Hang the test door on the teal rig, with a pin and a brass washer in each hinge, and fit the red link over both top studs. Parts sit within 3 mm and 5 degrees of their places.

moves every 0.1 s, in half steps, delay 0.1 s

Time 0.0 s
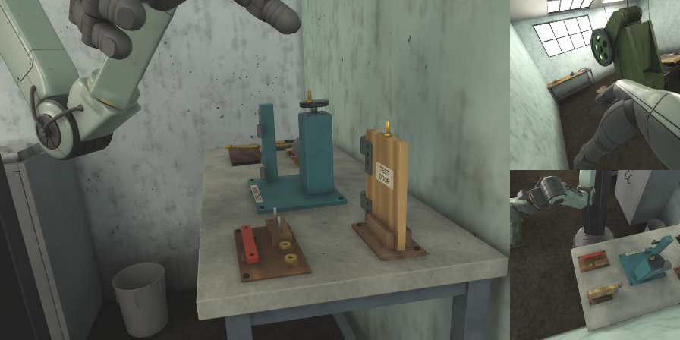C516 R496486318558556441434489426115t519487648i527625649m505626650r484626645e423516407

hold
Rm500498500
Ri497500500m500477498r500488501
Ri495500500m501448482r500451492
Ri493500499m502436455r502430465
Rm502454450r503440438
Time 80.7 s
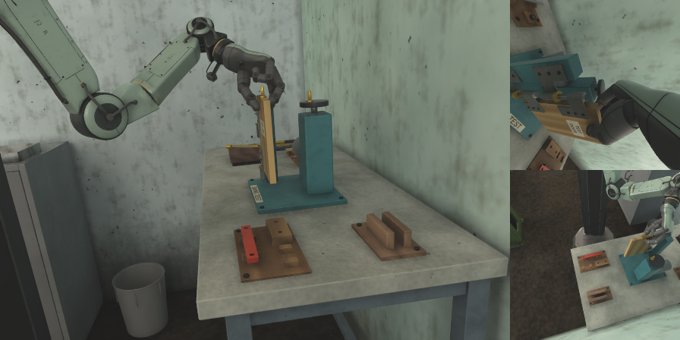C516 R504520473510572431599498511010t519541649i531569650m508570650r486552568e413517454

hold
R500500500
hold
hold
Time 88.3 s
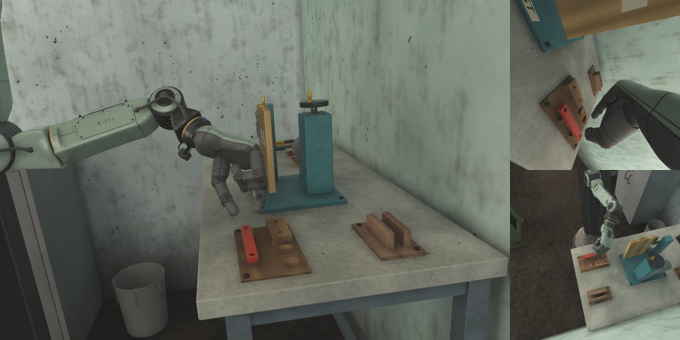C516 R492561411510573432599496511011t520535648i521577650m508552590r487549580e372524424

R501550484
R501552484
R501544488
R500532494
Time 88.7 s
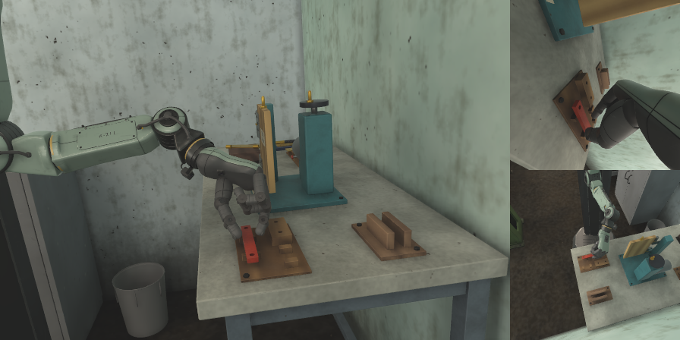C516 R492570408510573432599497511011t520535648i521577650m508552590r487549580e372524424

R500516498
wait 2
Rt500501500i500499500
Rt500505500i500495500
hold
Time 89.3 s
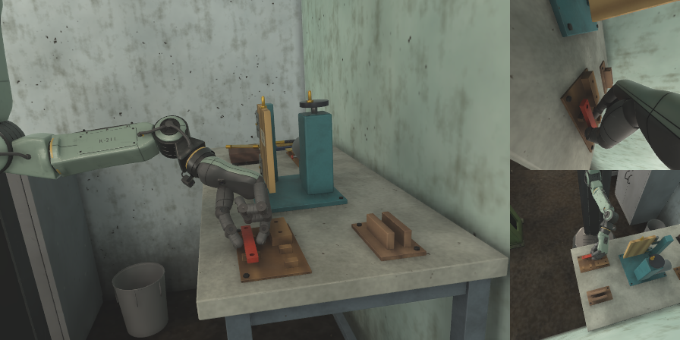C516 R492573407510573432599496511010t520535648i521577650m508552590r487549580e372524424

Ri500495500
Rt500501500i500498500
Rt500504498i501495498m500500498r500500498
Rt500508497i501492497m500499496r500500496
Rt501510497i502491497
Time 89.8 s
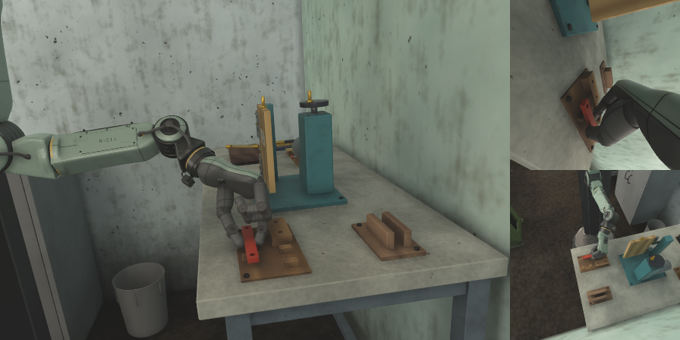C516 R492573407510573432599496511006t520538649i521573650m508552589r487549580e372524424

Rm500500496r500500496
Ri501492498m500500496r500500497
Rm500500496r500500497
Rm500500496r500500497
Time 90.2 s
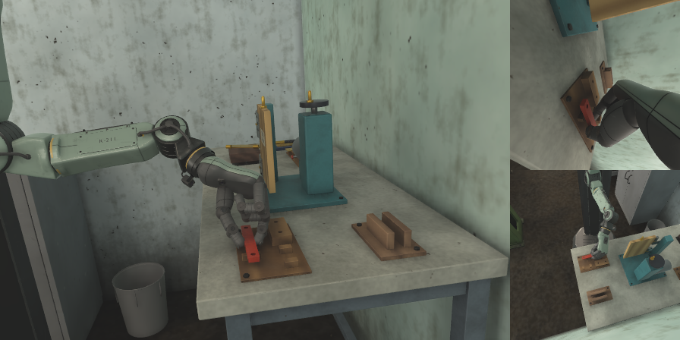C516 R492573407510573432599496511004t520539648i521573650m508552583r487549574e372524424

hold
R500496500m500500496r500501497
R500476500
R500452502500498500500m500501497r500501497
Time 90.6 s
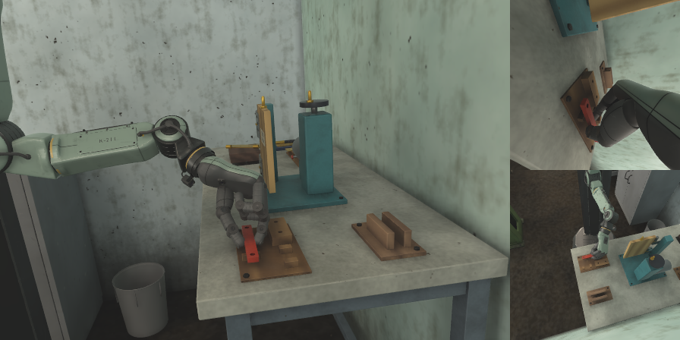C516 R492572407510573432599496511005t520539648i521573650m508552579r487550571e372524424

R499430514500488500500
R496420528500478502500m500501498r500501498
R497426538500474506500
R499436544499470508500
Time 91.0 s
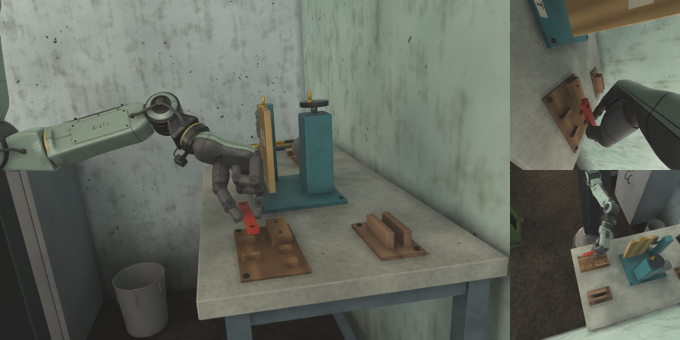C516 R492559410516573433598497520005t520539648i521573650m508553577r487550568e369524424

R499442546502466506500
R499444544502466504500
R498454536502472504500
R498466526502478502500
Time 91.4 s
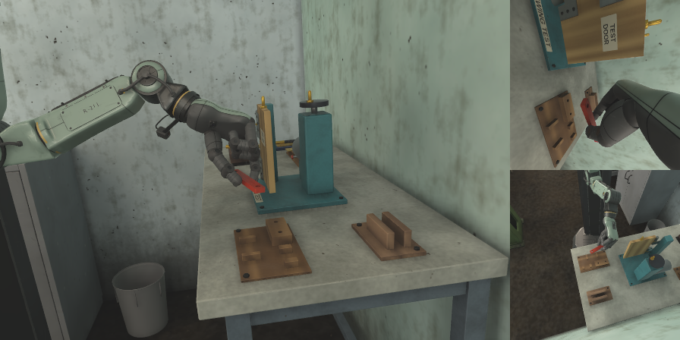C516 R492546420529574439590501544005t520539648i521573650m508553576r487551568e369524424

R500472522502480500500
R500472522500480500500
R499472522500480498500
R499472522502480498500
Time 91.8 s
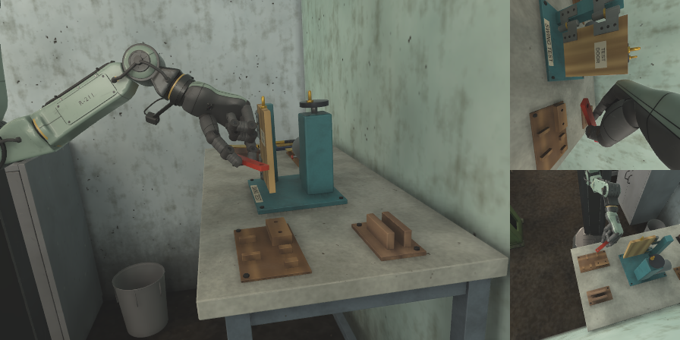C516 R492539426538574445582501558005t520539648i521573650m508553576r487551568e369524424

R499472522502480498500
R499470522500480496500
R499470522500482496500
R499472522502482496500
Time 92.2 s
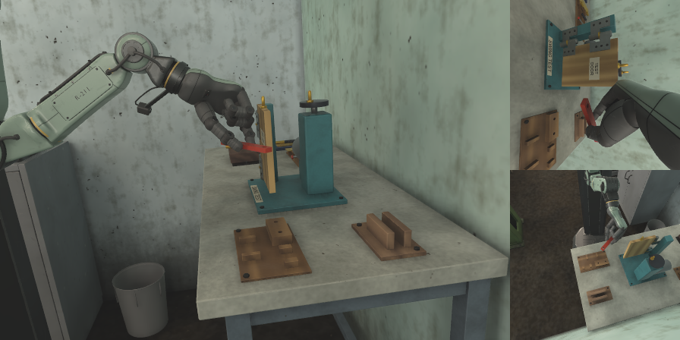C516 R492532432548574452571499570005t520539648i521573650m508553576r487551568e369524424

R499472522502480496500
R499472522500480496500
R500460530500474498500
R501450540500466500500
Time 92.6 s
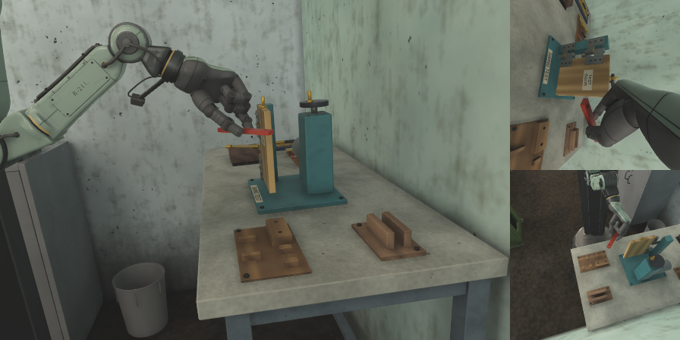C516 R492526437557572460560497580005t520539648i521573650m508553576r487551568e370524425

R507450545500464500500
R511454543500464500500
R517458543502462500500
R523464546502462500500
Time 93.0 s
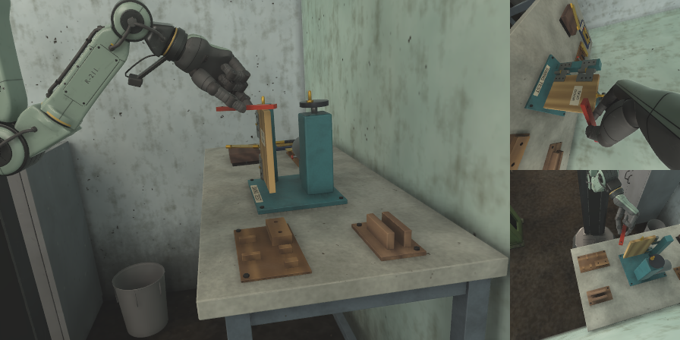C516 R494515447566572476537497593005t520539648i521573650m508553576r487551568e381525426

R529472546500464502500
R535476546500464502500
R541480549502462500500
R545486547502464500500
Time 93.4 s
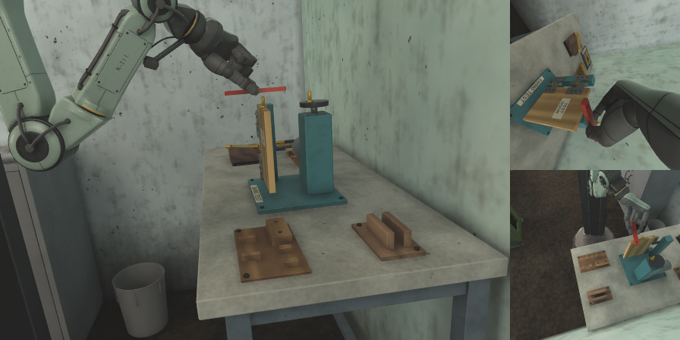C516 R500508458570572495510497599005t520539648i521573650m508553576r487551568e399524427

R552498538500472500500
R556510528500482500500
R551518518502490500500
R541518509
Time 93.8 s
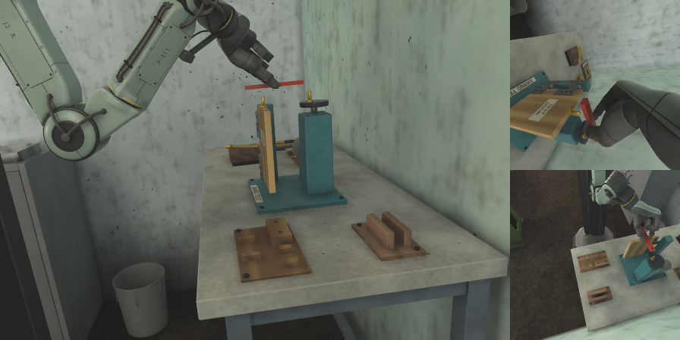C516 R512508468569572511487497599005t520539648i521573650m508553576r487551568e416520428

R522512503
hold
hold
hold
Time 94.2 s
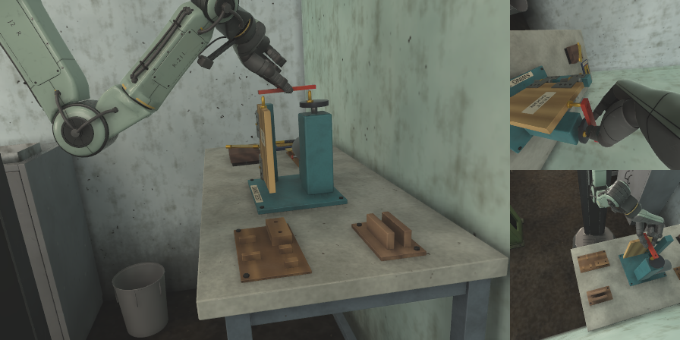C516 R517510469569572512486496599005t520539648i521573650m508553576r487551568e418520428

hold
hold
R500502498502498500500
R500504498504496500500
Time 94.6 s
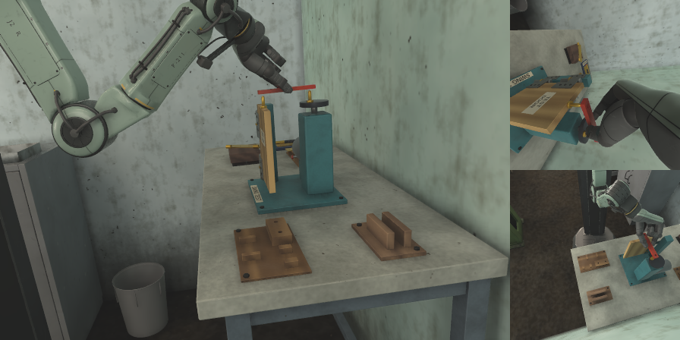C516 R517510469569572512486496599005t520539648i521573650m508553576r487551568e417520428

R498506498504496500500
R498510500504498500500
R500514500
R500512500
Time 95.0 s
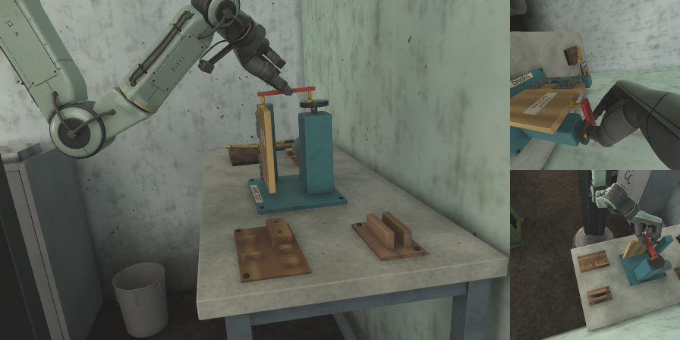C516 R516512469568571516484493599005t520539648i521573650m508553576r487551568e416520428

R500506500
hold
hold
hold
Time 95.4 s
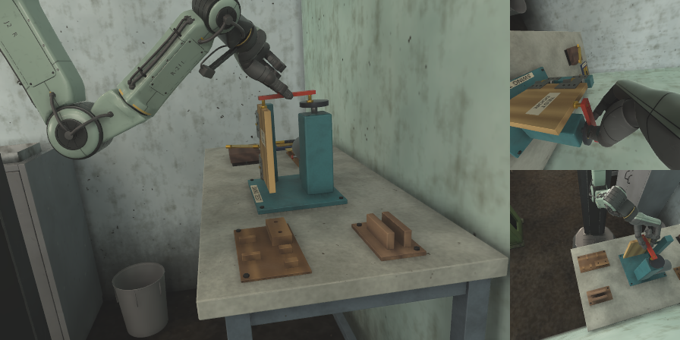C516 R517513469568571516484493598005t520539648i521573650m508553576r487551568e415520428

R498508500
R498514502
R500514502
R500512500
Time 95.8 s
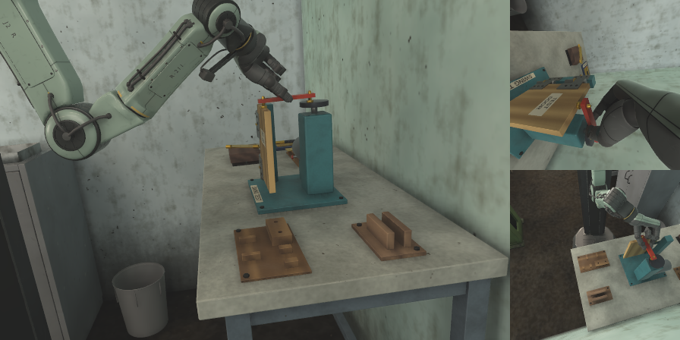C516 R516515469568571516484493598005t520539648i521573650m508553576r487551568e414521428

R500508500
hold
hold
hold
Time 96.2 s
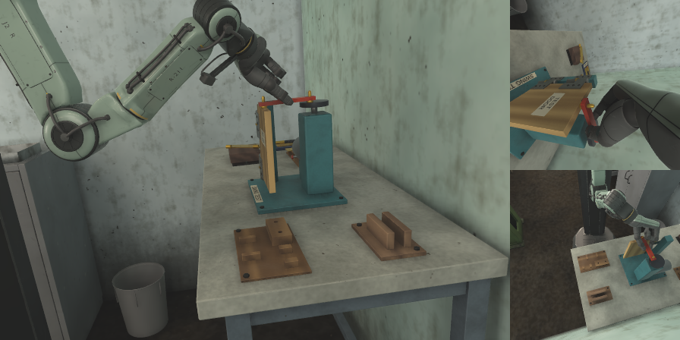C516 R516517469568571516484493598005t520539648i521573650m508553576r487551568e413521428

R500500500t501506499i501493498r500501500
Rt500502499i500498499r500501500
Rt500499500i500501500r500499500
Rr500499500
Rt500499500i500501500
Rt500499500i500501500
Rt500497500i499503500
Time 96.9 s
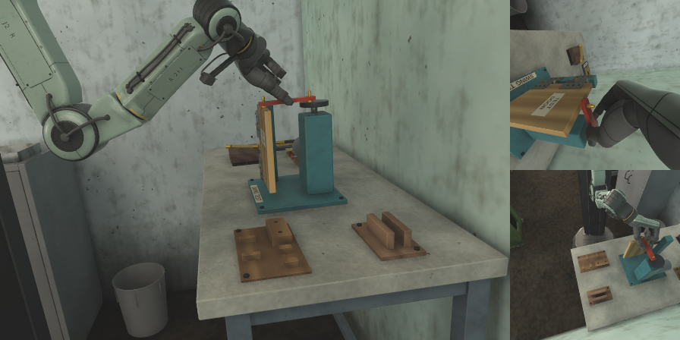C516 R516517469568571516484493598008t520537648i521575650m508553576r487551568e413521428

Rt500497500
Ri499503500m500500502r500499503
Ri500502500m500497505r500499506
Rm500499508r500498508
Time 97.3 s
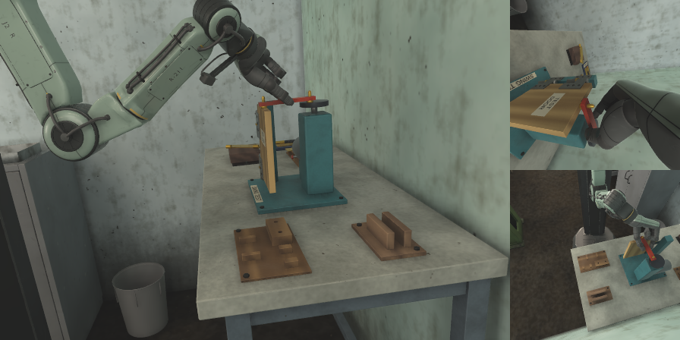C516 R516517469568571516484493598012t519534648i520578650m508553577r487550569e413521428

Rm500500505r500499507
Rt500499501m500500503r500499505
Rm500500503r500500503
Rr500500502
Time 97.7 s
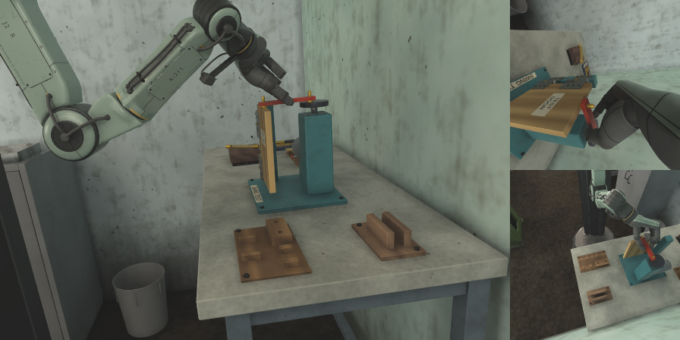C516 R516517469568571516484493598013t519533649i521579650m508551584r487548579e413521428

R500498500m500500503
R494482500m500500503r500500501
R486466499t500499500i499501500
R470454494t500496500i499504500m500501502
R455448491t500492500i499508500m500501502
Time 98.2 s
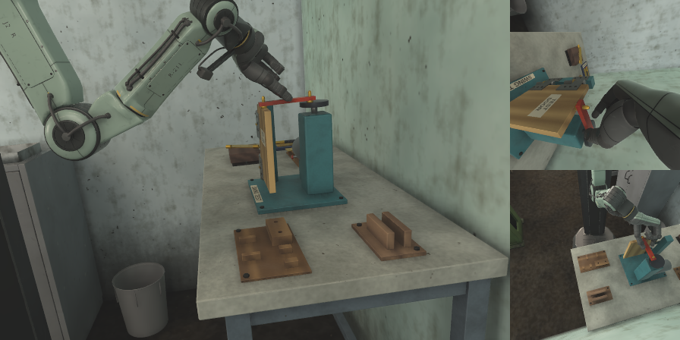C516 R515513469568571516484493598013t519533649i520579650m508551587r487548580e414521428

R443450490t500490500i499510500
R442458492
R454468493
R468480494
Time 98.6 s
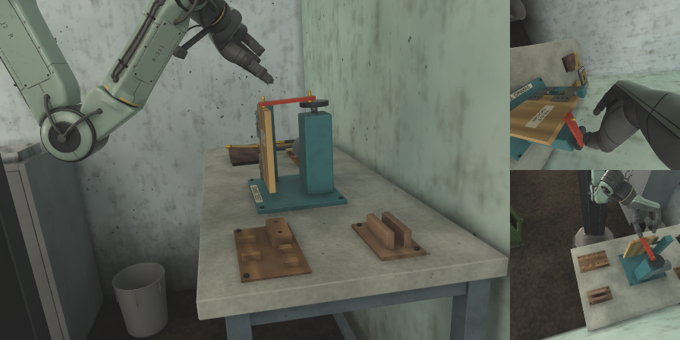C516 R503502467569571516484493598028t519523649i519589650m508552589r487548580e412521427

R484490497
hold
hold
hold
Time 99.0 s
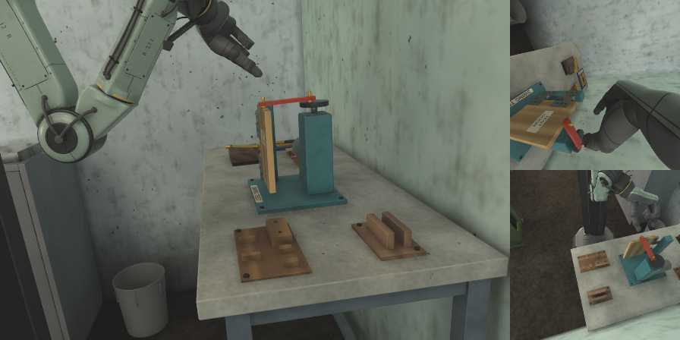C516 R499499466568571516484493599030t519522649i519590650m508552589r487548580e412521427

hold
hold
hold
hold
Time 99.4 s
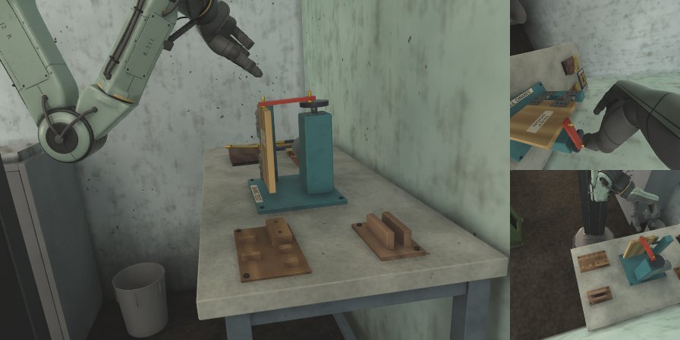C516 R499499466568571516484493598030t519522649i519590650m508552589r487548580e412521427

hold
hold
hold
hold
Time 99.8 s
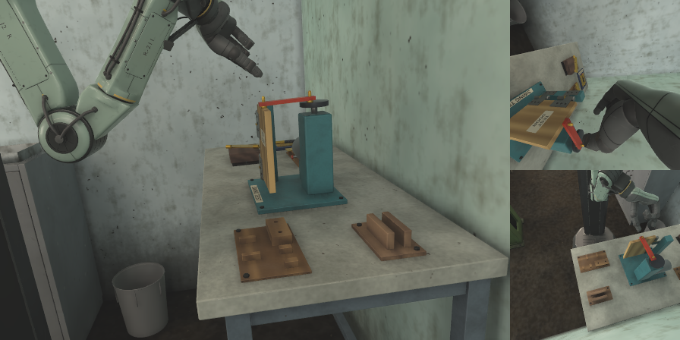C516 R499499466568571516484493598030t519522649i519590650m508552589r487548580e412521427

done
